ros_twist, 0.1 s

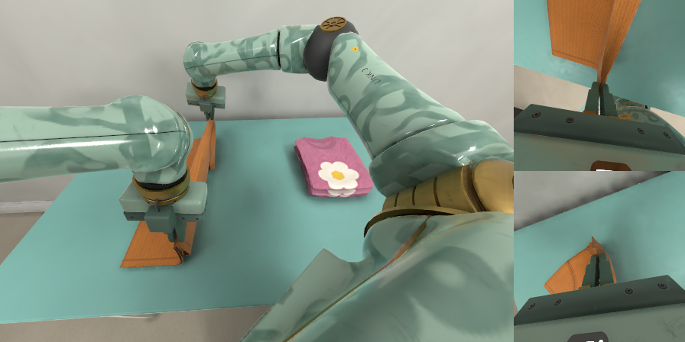R 722 -289 125, 39 -14 -91, -62 -77 -15, 4. L 393 -20 125, -4 23 -97, -61 -78 -16, 5. Base. Head -41 49. Camera 199 -52 451, 50 -44 -75, -66 -75 0

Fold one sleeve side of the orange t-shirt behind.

right_twist: {linear: {x: -0.024, y: -0.029, z: -0.032}, angular: {x: 0.04, y: 0.00, z: 0.04}}
right_gripper: {position: 0.001}
left_twist: {linear: {x: -0.022, y: -0.033, z: -0.033}, angular: {x: 0.06, y: -0.03, z: 0.00}}
left_gripper: {position: 0.003}
cmd_vel: {linear: {x: 0.000, y: 0.000}, angular: {z: 0.00}}
head: {pan: 0.00, tilt: 0.00}
